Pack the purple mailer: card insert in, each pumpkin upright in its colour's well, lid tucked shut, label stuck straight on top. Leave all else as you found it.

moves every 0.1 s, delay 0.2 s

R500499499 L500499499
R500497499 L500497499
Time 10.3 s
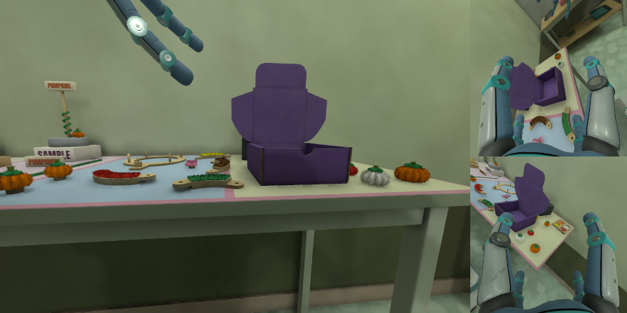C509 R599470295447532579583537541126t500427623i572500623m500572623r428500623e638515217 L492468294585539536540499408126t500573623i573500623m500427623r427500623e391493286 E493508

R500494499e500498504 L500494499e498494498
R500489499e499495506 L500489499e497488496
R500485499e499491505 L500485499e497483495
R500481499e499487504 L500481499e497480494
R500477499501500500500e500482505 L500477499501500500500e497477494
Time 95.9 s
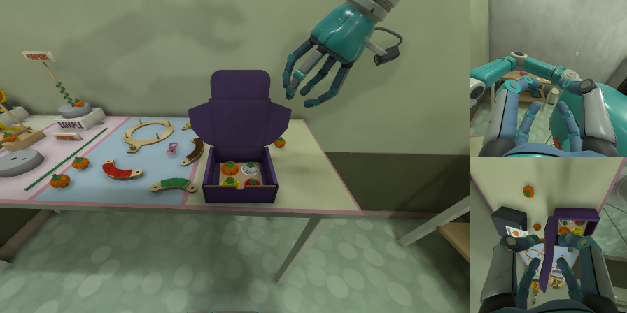C541 R530526334463591521429487430044t500471623i528500623m500528623r471500623e612470287 L510445281596497471487406468043t500528623i528500623m500472623r472500623e391470291 E500540

L505491541464488496500e497494499
L503498546464486498500e498495499
L501506550463484500500
L498515553464482501500
L494524554464481503500e498492498
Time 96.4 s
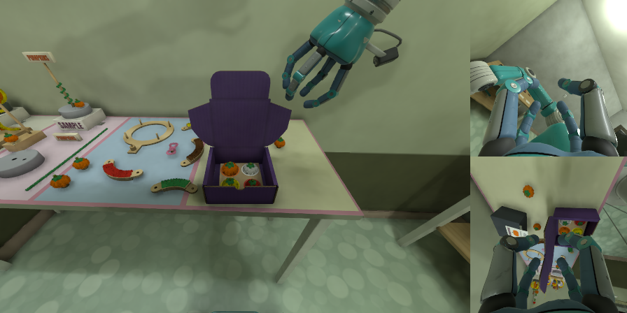C541 R530526334463591521429487431044t500471623i528500623m500528623r471500623e612470287 L512443305598482503481407531043t500528623i528500623m500472623r472500623e390467291 E500540

L491531552465481505500e498495499
L487539548465480507500e498496499
Re500498500 L483544542466480508500e498494498
Re500498500 L479549536467480509500e498493498
Re500498500 L476550528469481510500e498494498
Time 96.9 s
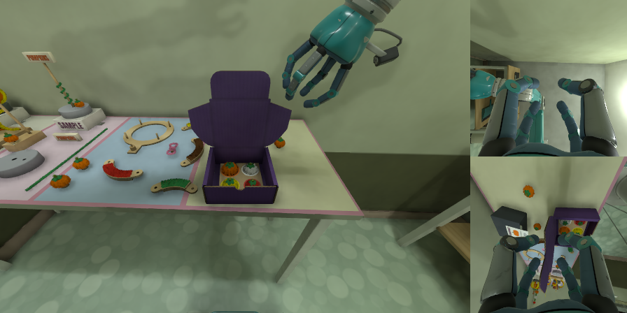C541 R530526334463591521429487430044t500471623i528500623m500528623r471500623e612469287 L506462334589507544468440573043t500528623i528500623m500472623r472500623e388463290 E500540

L473550520470482510500e498493498
L472550513470484511500e497495498
L472546506472485511500
L472543500474486510500
L473539495475488510500
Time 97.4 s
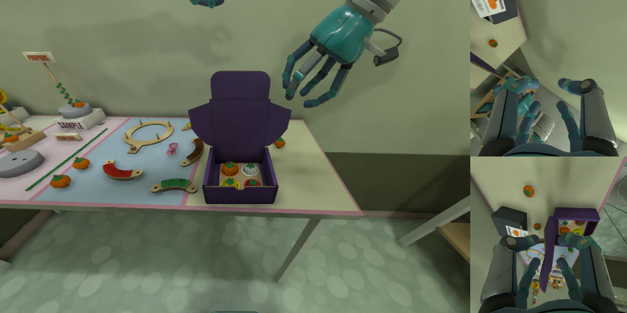C541 R530526334463591521429487430044t500471623i528500623m500528623r471500623e612469287 L491491344567551554450477584043t500528623i528500623m500472623r472500623e387461289 E500540

L474534491477489509500
L476528488479491509500
L479524486481492508500
L482519486483493507500
L484515487486495505500e500495499
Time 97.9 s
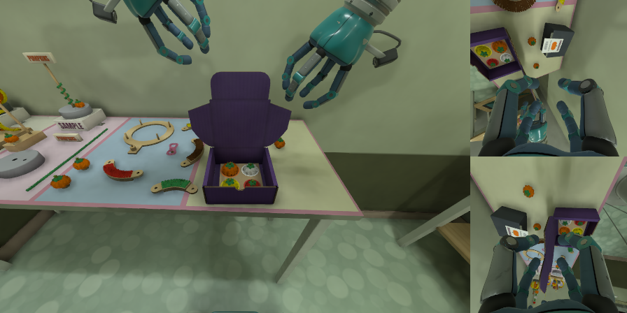C541 R530526334463591521429487430044t500471623i528500623m500528623r471500623e612469287 L476510339546580537436502576043t500528623i528500623m500472623r472500623e386459288 E500540

L487511488488496504500
L490508490490497504500
L493505492493497503500
L496503494495498502500
hold
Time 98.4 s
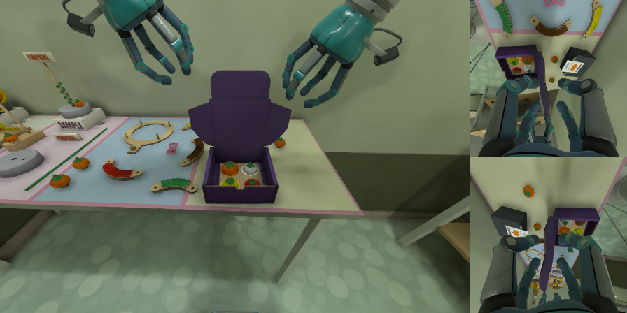C541 R530525334463591521429487430044t500471623i528500623m500528623r471500623e612469287 L470516334538590523430512570043t500528623i528500623m500472623r472500623e386457288 E500540

L499499498
hold
hold
hold
L499509499
L499519499
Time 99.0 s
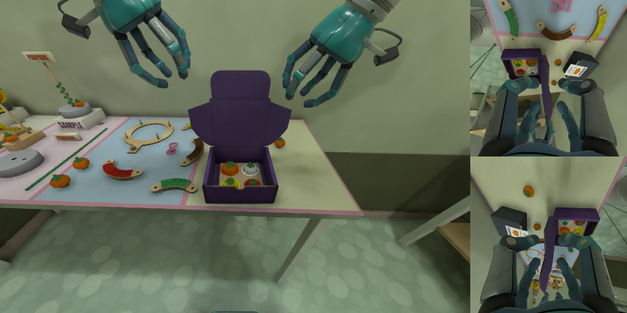C541 R530526334463591521429487431044t500471623i528500623m500528623r471500623e612469287 L469517332536591521429513569043t500528623i528500623m500472623r472500623e386457288 E500540

L503525501
L507524503
L506514502
L502504500
hold
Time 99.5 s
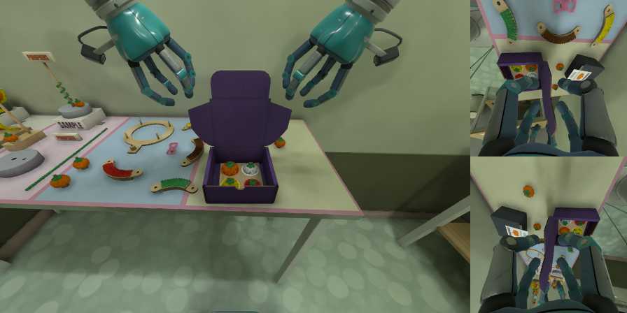C541 R530526334463591521429487431044t500471623i528500623m500528623r471500623e612469287 L470527333536591521429513569043t500528623i528500623m500472623r472500623e387463289 E500540

L500498499
hold
hold
R497507502t500503500i497500500m500495500r504500500 L503506501t500496500i496500500m500504500r504500500
R494515504t500504500i496500500r505500500 L507514503t500495500e508506505
R493520506t500504500i496500500m500495500r505500500 L509518504500501500500i495500500m500505500r505500500
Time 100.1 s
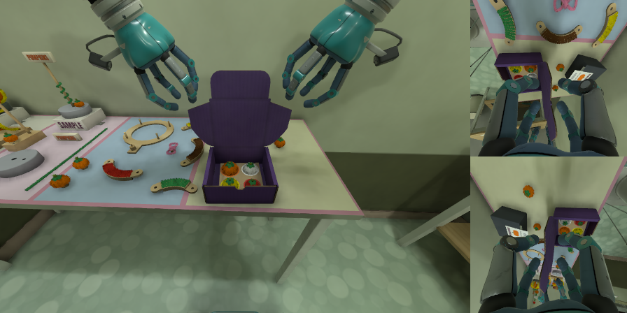C541 R530526334463591521429487431044t500471623i528500623m500528623r471500623e612469287 L471528334536591521429513569043t500528623i528500623m500472623r472500623e388464290 E500540

R493519506t500504500i496500500m500494500r505500500 L509517505t500495500i495500500m500505500r505500500
R493518506500501500500t500504500i496500500m500495500r505500500 L508517504t500496500i495500500m500505500r505500500
R493517505t500504500i496500500m500494500r505500500 L507515503t500495500i495500500m500505500r505500500
R496511503t500504500i496500500m500494500r505500500 L505509501t500495500i495500500m500505500r505500500
Rt500504500i496500500m500494500r505500500 L502502500t500495500i495500500m500505500r505500500
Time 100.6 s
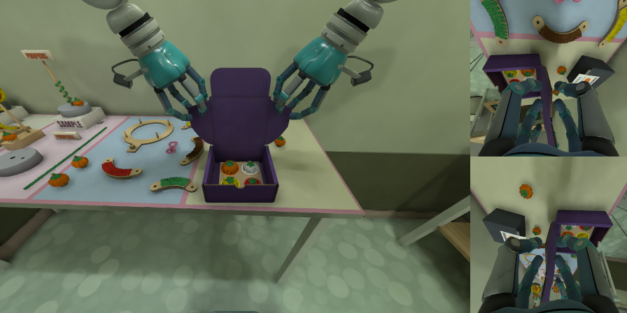C541 R526537338463591521429487431028t500478623i522500623m500520623r479500623e607475290 L475538336537591521429513569027t500520623i521500623m500479623r479500623e394469293 E500540

R500498499501500500500t500504500i496500500m500494499r505500499 Lt500495500i495500500m500505500r505500500
Rt500504500i496500500m500494499r506500499 Lt500495500i495500500m500505500r505500500
Rt500504500i495500500m500494500r505500500 Lt500495500i495500500m500505500r505500500
R500499499t500504500i495500500r504500500 L500499499500499500500t500495500i495500500m500505500r505500500
R500499498499504500500t500504500i495500500m500495500r504500500 L500499498500496499500t500495500i495500500m500505500r505500500
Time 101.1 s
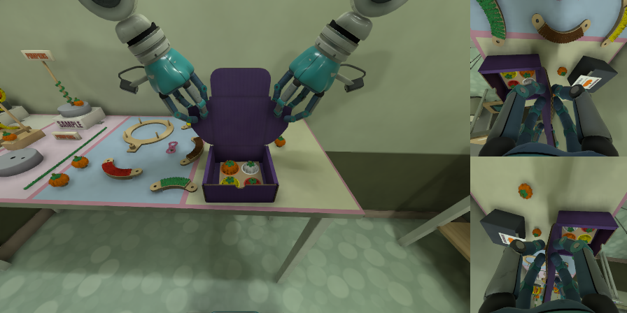C541 R526538338463591521429487431016t500484623i517500623m500513623r486500623e606476290 L476539337537591521429513570015t500513623i515500623m500485623r485500623e395470293 E500540

R500498496499508500500t500504500i495500500m500494499r505500500 L500498497499493499500t500495500i494500500m500506500r506500500
R499498495498512501500t500504500i495500500m500499499r505500500 L501498495498488499500t500501500i494500500m500502500r506500500
R498498495497515501500t500499500i495500500r500500499 L502498494497484500500t500501499i499500499m500501499r506500499
R498499494497517501500i495500500r499500499 L502499494497483500500t500493496i492500495m500509495r507500495
R498499494497518501500i495500499 L502499495497483499500t500486493i486500491m500516491r514500491
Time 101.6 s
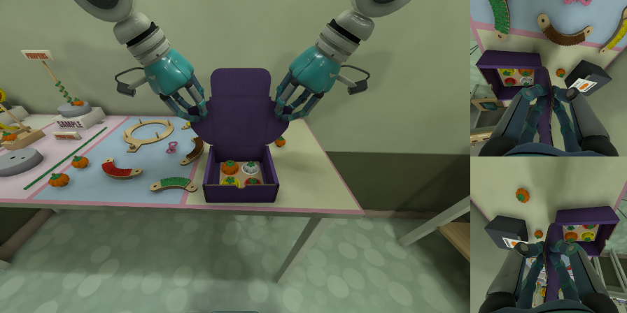C541 R526538337467591524418485445009t500488624i510500623m500510624r490500624e606476291 L476539335533591524418515556009t500511624i509500625m500489624r491500625e395469293 E500540

R498498494497518501500i494500500 L502499495497482499500t500483491i481500488m500522487r519500487
R497498494497517501500t500505498i495500497m500495498r506500498 L503498494497482499500m500522486
R497499495497517502500t500511495i488500492m500488493r513500493 L503498495497482498500
R497499495497517502500t500516492i482500487m500481488r519500489 L503498495497483498500
R496499495497518502500t500516492m500480488 L504499495497483498500m500521487
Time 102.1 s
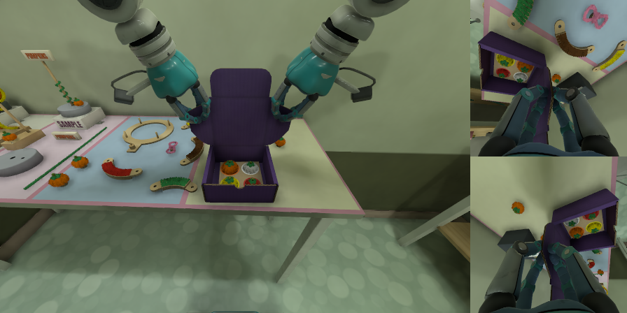C541 R525538335473592529406481471011t500485624i506500624m500509623r490500623e605477291 L477539333527592529406518529005t500509623i508500623m500490624r493500623e396470294 E500540

R496498495498518502500t500514492 L504499495498482498500
R496498495498518502500m500481488e494501502 L504499495498482497500
R496498496498518502500 L505498495498482497500
R495499496498517503500 L505498495498483497500
R494500496499518503500 L505499495499483497500
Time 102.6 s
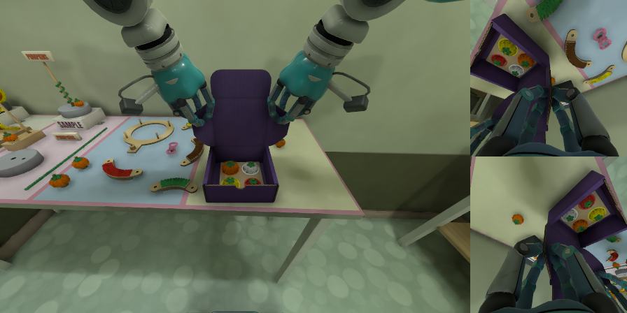C541 R523539332480592532403477504007t500488623i505500622m500508623r491500622e602480292 L478540331521592532403523497004t500508623i507500622m500491623r493500623e399473295 E500540

R494499496500518503500 L506499496499482497500
R494498495500517503500 L506499496499482497500
R495499495500517504500 L506499495500483497500i484501490r518501488
R494500495501517504500 L506499494502483496500
R494501493505516504500 L505501492505484496500e507508501
